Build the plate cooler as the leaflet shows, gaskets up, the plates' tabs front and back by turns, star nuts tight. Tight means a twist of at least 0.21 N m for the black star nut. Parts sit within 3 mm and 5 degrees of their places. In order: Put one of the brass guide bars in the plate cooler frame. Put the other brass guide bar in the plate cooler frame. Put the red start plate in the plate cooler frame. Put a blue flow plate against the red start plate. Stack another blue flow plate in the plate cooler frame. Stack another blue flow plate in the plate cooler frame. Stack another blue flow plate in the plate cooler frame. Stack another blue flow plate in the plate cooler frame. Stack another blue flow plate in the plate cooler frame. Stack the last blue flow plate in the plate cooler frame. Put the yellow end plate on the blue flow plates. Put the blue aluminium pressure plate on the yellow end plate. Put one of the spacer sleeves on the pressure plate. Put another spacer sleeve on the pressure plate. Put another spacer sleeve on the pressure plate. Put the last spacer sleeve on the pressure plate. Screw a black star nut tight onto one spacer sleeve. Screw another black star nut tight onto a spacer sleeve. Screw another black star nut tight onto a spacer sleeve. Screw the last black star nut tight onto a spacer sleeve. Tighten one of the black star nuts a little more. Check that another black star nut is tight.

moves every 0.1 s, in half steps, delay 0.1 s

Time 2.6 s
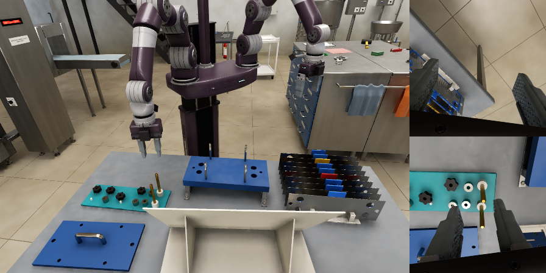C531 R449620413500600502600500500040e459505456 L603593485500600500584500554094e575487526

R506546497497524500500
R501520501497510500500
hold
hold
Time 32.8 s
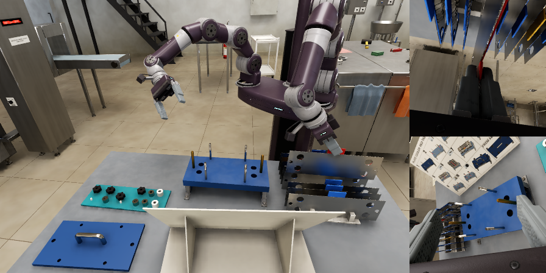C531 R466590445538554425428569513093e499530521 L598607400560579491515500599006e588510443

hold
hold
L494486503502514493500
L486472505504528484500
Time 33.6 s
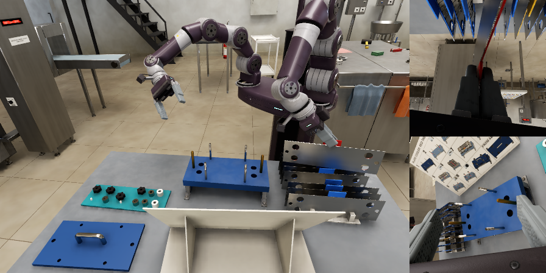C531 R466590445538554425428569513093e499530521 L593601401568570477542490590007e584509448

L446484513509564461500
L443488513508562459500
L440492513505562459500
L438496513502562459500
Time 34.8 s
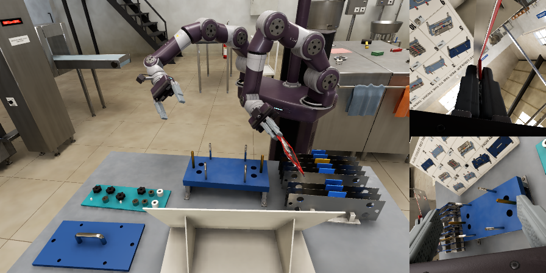C531 R466590445538554425428569513093e499530521 L554600412525517405565424503007e555525471

L422526537485562459500
L420530541482562462500
L420532547481562463500
L420536553479562464500
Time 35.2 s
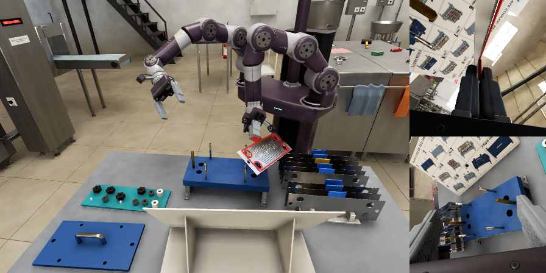C531 R466590445538554425428569513093e499530521 L535606421479504402534407488006e548535478

L423542556478562466500
L427546554479560470500
L449548542483548477500
L470544527487534487500
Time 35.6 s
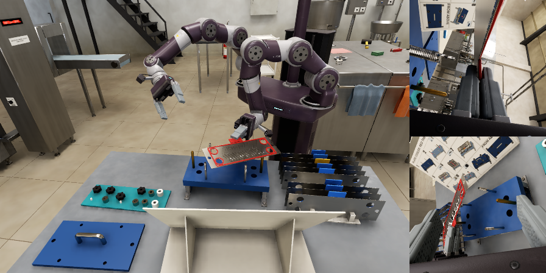C531 R466590445538554425428569513093e499530521 L518614432440500420507400495006e543547479

L489528511494520494500
hold
hold
hold
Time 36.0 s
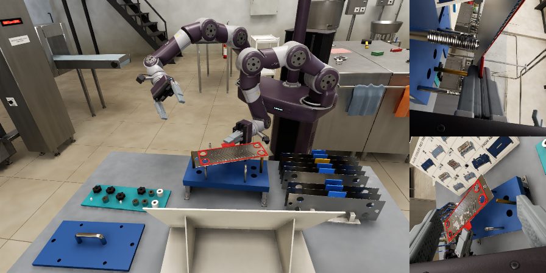C531 R466590445538554425428569513093e499530521 L513621436427500432500400500003e541554475

hold
hold
hold
L504496499
hold
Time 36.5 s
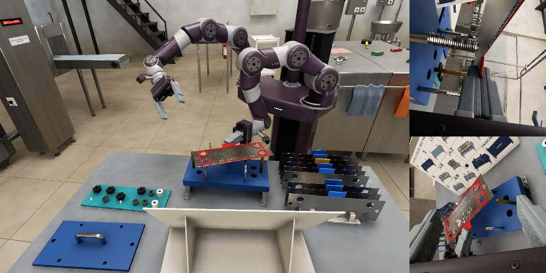C531 R466590445538554425428569513093e499530521 L513620436427501431500400499003e541554475

hold
hold
L501498501497506500500
L501498504497514500500
L501498507500522500500
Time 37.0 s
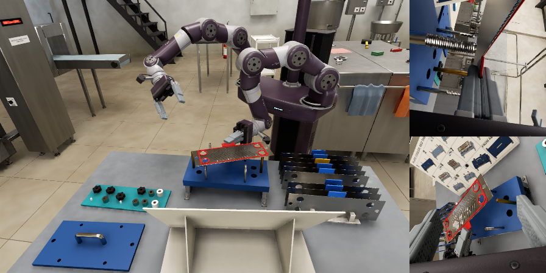C531 R466590445538554425428569513093e499530521 L514620436426500432500400500003e541554474

L503496509500528500500
L503496511499530501500
Re499500499 L503498511499528501500e526504441
L504498510499524501500e527500451
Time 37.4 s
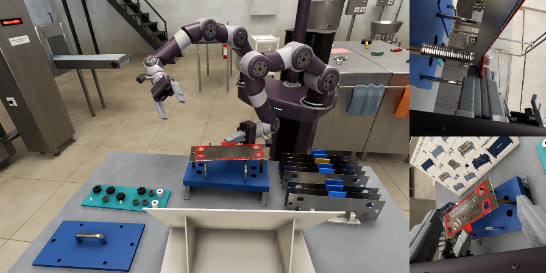C531 R466590445538554425428569513093e499530521 L513620438414500449500400501003e543555464

Re499502499 L504496507500518500500e527496462
L503496503500510500500
L501496501
hold
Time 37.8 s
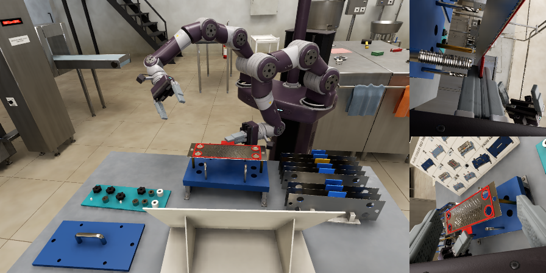C531 R466590445538554425428569513093e499530521 L514620439409500458500400501003e548555456

hold
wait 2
L503498503
hold
hold
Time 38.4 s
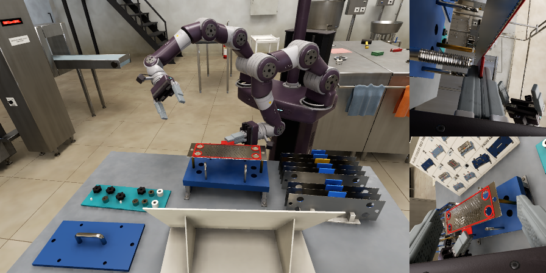C531 R466590445538554425428569513093e499530521 L514620439409500458500400501003e548555456

hold
L501506501499502501500
Re499500499 L501514501497502503500e504518496
L503516500
L503516500
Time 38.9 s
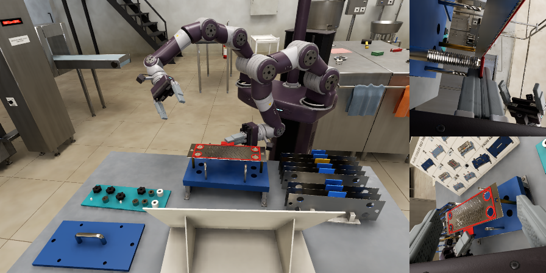C531 R466590445538554425428569513093e499530521 L514622439409499459500400501003e548557456

L503518500
L503520500
hold
hold
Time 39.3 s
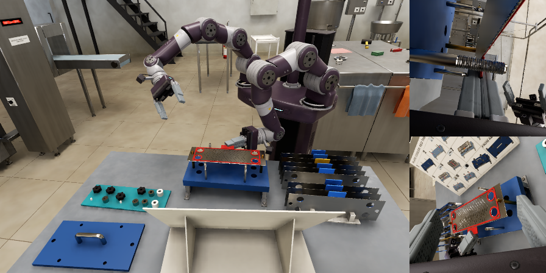C531 R466590445538554425428569513093e499530521 L514626439409499459501400502003e548562456

L501498501
hold
hold
Re499500499 L503502500499492499500e504496524
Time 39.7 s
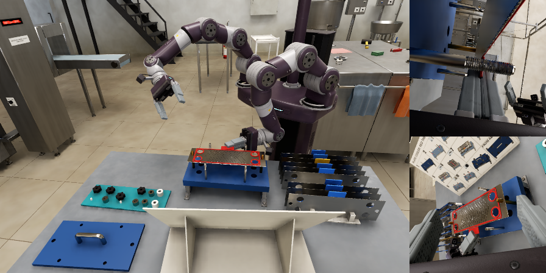C531 R466590445538554425428569513093e499530521 L514626439409499459501400502003e548562456

Re499498499 L501506499499482499500e502496548
L501508499499476499500
Re499500499 L503508497500470500500e495500572
L503510497500466500500
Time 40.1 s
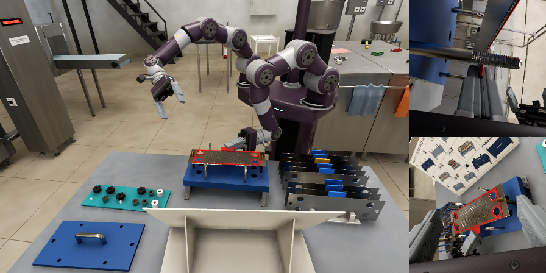C531 R466590445538554425428569513093e498529521 L513628439413499451500400502002e548562463

L503510497501468499500
L504522499509474497500
L506534497516482499500
L504538499518490499500
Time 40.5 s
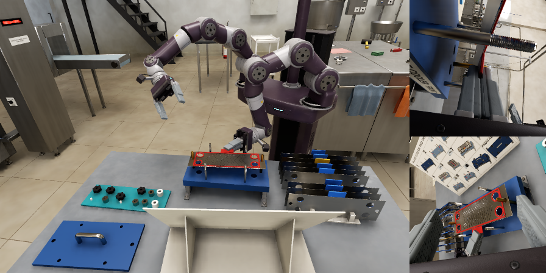C531 R466590445538554425428569513093e498529521 L513631438424502435499400499003e546563476

L504534499518494496514
L504520499511496497507
L503506500504498499500
hold
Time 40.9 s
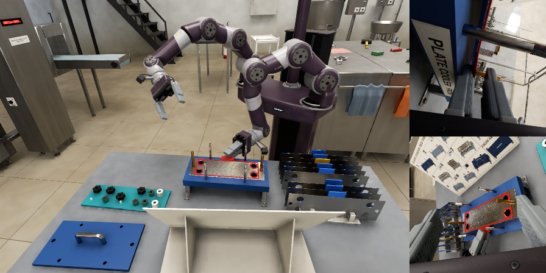C531 R466590445538554425428569513093e498529521 L514638438427510432497401488009e546564477

hold
hold
L494496523
L487488544500504500500
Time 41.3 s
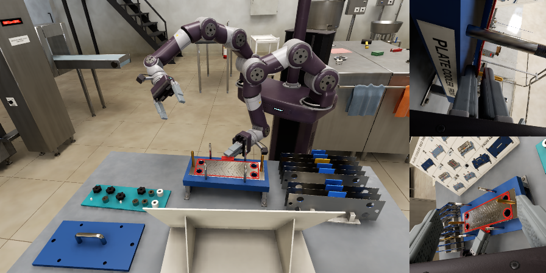C531 R466590445538554425428569513093e498529521 L514638438428511432497401488009e546564477

L482460548499518499500
L484432538499534496500
L493420530496546496500
L504418524492552497500
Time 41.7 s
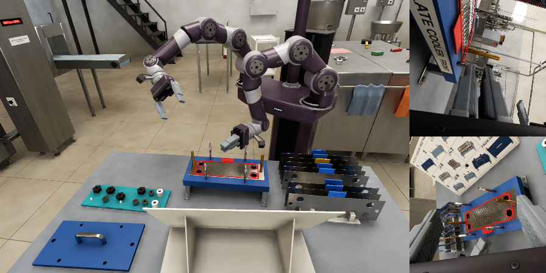C531 R466590445538554425429569513093e498529521 L510631447420512441494401489010e547557481

L521424513489550500500
L534432498486544503505
L548442478483534505500
L557450458479528507500
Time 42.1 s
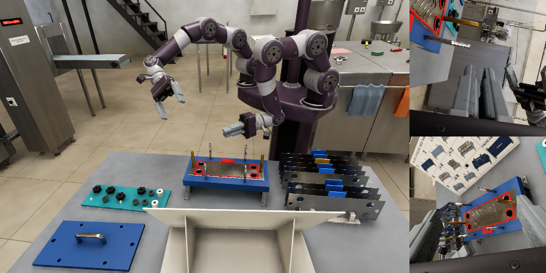C531 R466590445538554425428569513093e498529521 L513616450405510469490401499015e556543463

L566458439473520507500
L573466426469514508500
L580480416463510505500
L586490411459508504500
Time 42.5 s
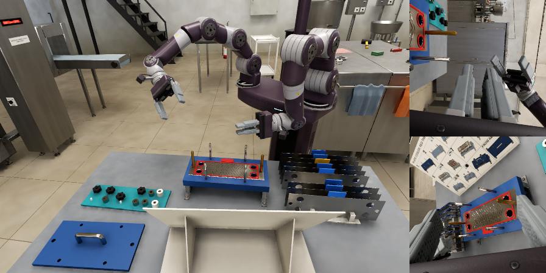C531 R466590445538554425428569513093e498529521 L526607438402503482494402519015e575539439

L590500409455508499500
L593508412452508497505
L596514415448510492500e614510459
L597516419446510488500
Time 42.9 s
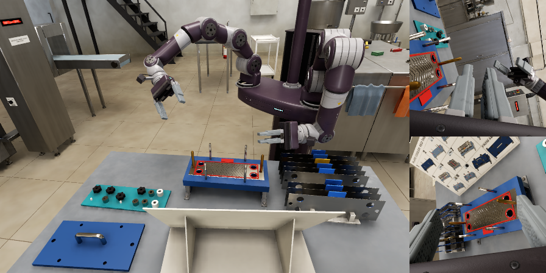C531 R466590445538554425428569513093e498529521 L541607422401498487496410544015e602540424

L599518421445512484497
L601520423442516481500
L601522426441518477500
L603524428441520471500
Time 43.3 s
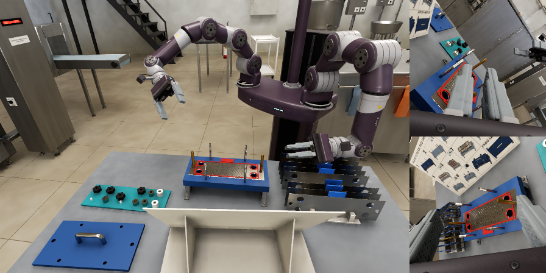C531 R467590445538554425428569513093e498529521 L563611403400505497495438579017e621542420

L604530429444522468500
L607534432447524465500
L605540436450524463500
L600542445455524463500
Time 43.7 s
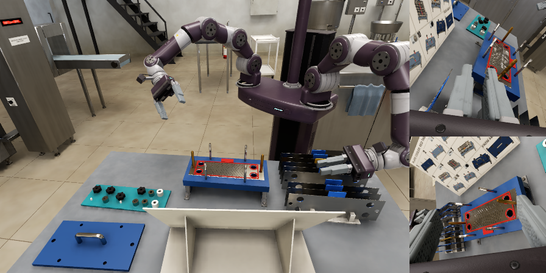C531 R467590445538554425428569513093e498529521 L584617388404526507500475597017e632543418

L578538460466522468500
L553528474478520477500
L527516488487512487500
hold
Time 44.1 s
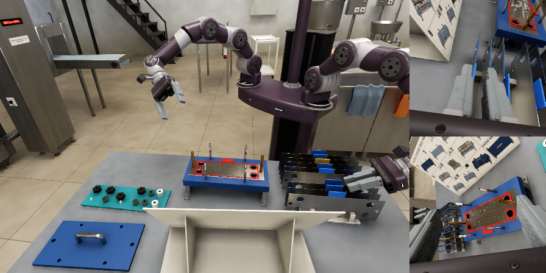C531 R467590445538554425428569513093e498529521 L600624379412547511511497599017e636547416

hold
hold
hold
hold
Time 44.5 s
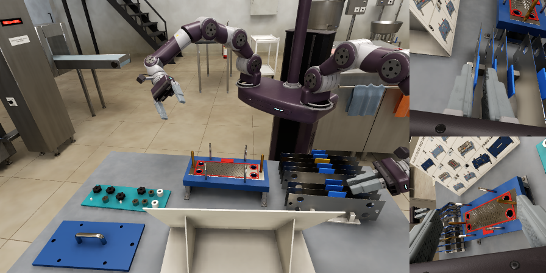C531 R467590445538554425428569513093e498529521 L602625378414550513515500599017e636548416

L499498504
hold
hold
hold
L491512506
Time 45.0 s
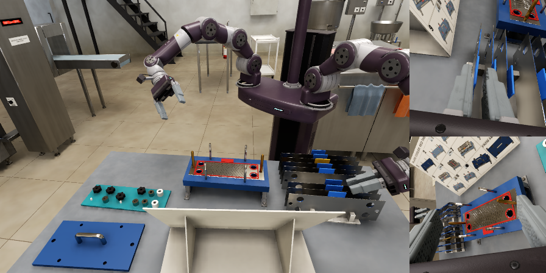C531 R467590445538554425428569513093e498529521 L601626378414550513515500599017e636547416

L482526507499502501500
L476532507
L477528505500500500500
L483518505
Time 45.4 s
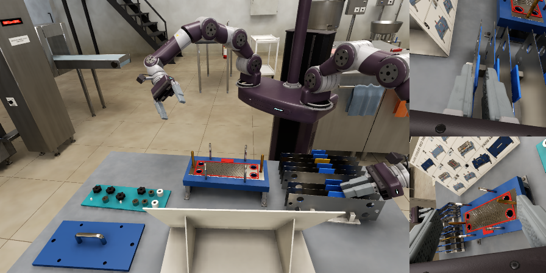C531 R467590445538554425428569513093e498529521 L598630378414550513516500599017e635550415

L490508504
hold
hold
L501496501500500500483
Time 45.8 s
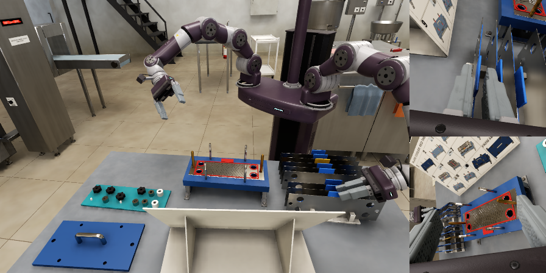C531 R467590445538554425428569513093e498529521 L596633379414550513515500599017e634552414

hold
L500498503
hold
L501496504
L500480503
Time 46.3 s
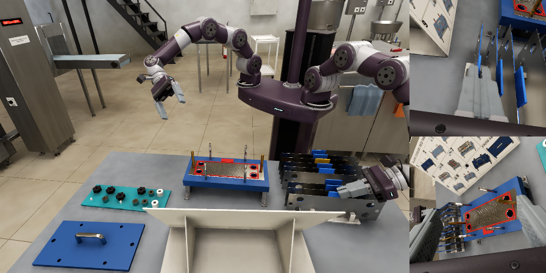C531 R467590445538554425428569513093e498529521 L596633379414550513515500599002e634552414

L500460503
L500442503
L501426504
L500410503
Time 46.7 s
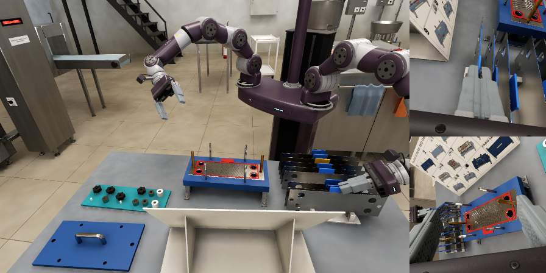C531 R467590444538554425428569513093e498529521 L596628379414550513515500599002e633547416

L501400501
L500412503
L500432503
L500462503
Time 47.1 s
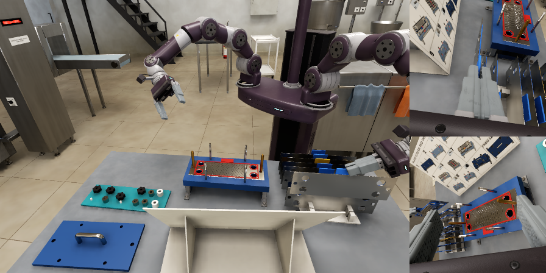C531 R467590445538554425428569513093e498529521 L596608379415550513515500599002e632534421

hold
hold
hold
L479480510514502500500
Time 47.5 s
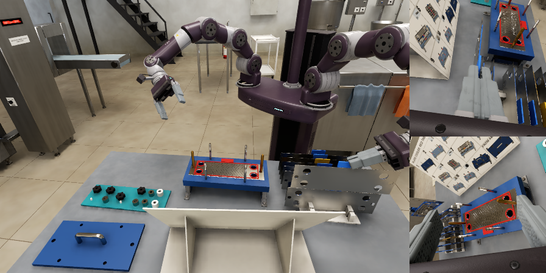C531 R467590445538554425428569513093e498529521 L596604379414550513515500599002e631532423

L453466518533502502500
L418468530551504503500
L391480540566504505500
L376494545575504502500
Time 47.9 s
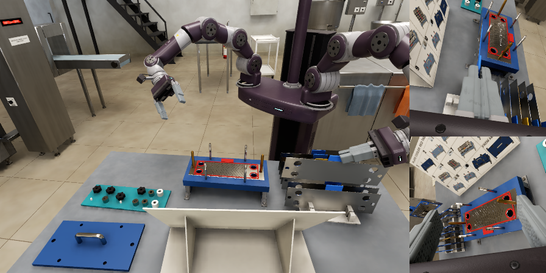C531 R467590445538554425428569513093e498529521 L587599382414545525517480596002e626531421

L375504547576504498500
L376512548574506495500
L376516548571506492500
L376522545567504488500
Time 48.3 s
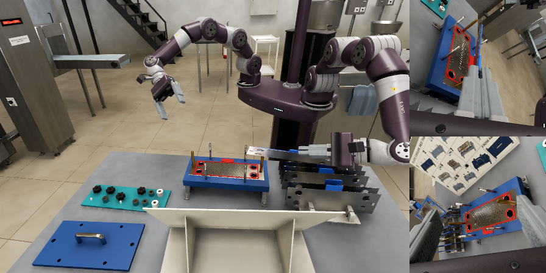C531 R467590445538554425428569513093e498529521 L561600391416527548519433571003e612539414

L376530545562504487500
L379538545557504484500
L383544544551502484500
L388548542547500482500
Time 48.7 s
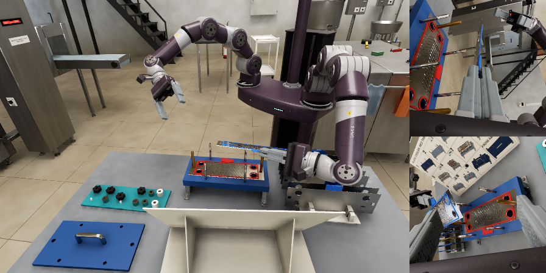C531 R466590445538554425428569513093e498529521 L535606400421510560513407534003e595551411

L396552540543500484500
L426554530531500486500
L456548518520500492500
L481530510510498496500
